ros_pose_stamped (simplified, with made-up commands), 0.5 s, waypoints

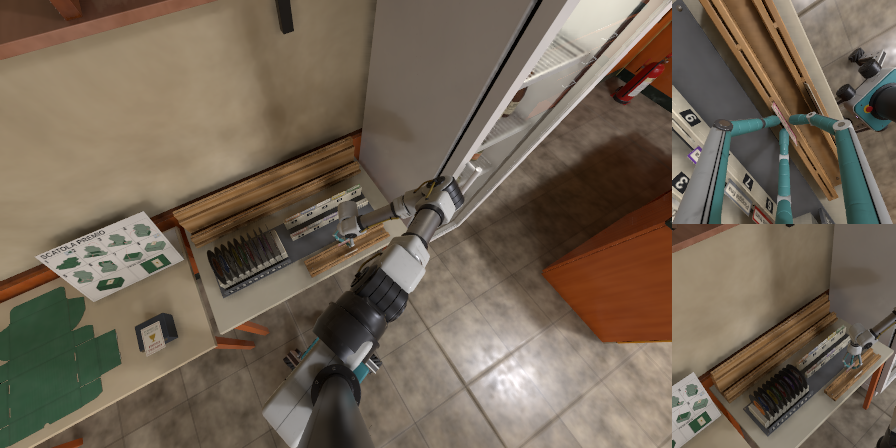R 305 -456 50, 0 0 -100, -17 98 0, 15, tips 0 -14 199, 14 8 199, -11 7 199. Base. Head -49 64. Camera 13 -59 1269, 29 -32 -90, -75 -66 0
pose: {position: {x: 0.3055, y: -0.4563, z: 0.0503}, orientation: {x: -0.087, y: 0.996, z: 0.002, w: 0.002}}
gripper: {position: 0.0151}
thumb: {thumb_x: 0.0000, thumb_y: -0.0136, thumb_z: 0.1990}
index: {index_x: 0.0135, index_y: 0.0076, index_z: 0.1989}
middle: {middle_x: -0.0110, middle_y: 0.0065, middle_z: 0.1993}
base: {forward: 0.0000, left: 0.0000, turn_left: 0.000}
head: {pan: -0.850, tilt: 1.121}

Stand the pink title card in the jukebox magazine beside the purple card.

pose: {position: {x: 0.3059, y: -0.4553, z: 0.0490}, orientation: {x: -0.087, y: 0.996, z: 0.002, w: 0.002}}
gripper: {position: 0.0000}
thumb: {thumb_x: 0.0000, thumb_y: -0.0047, thumb_z: 0.1990}
index: {index_x: 0.0071, index_y: 0.0044, index_z: 0.1989}
middle: {middle_x: -0.0026, middle_y: 0.0016, middle_z: 0.1994}
base: {forward: 0.0001, left: 0.0000, turn_left: 0.000}
head: {pan: -0.848, tilt: 1.121}
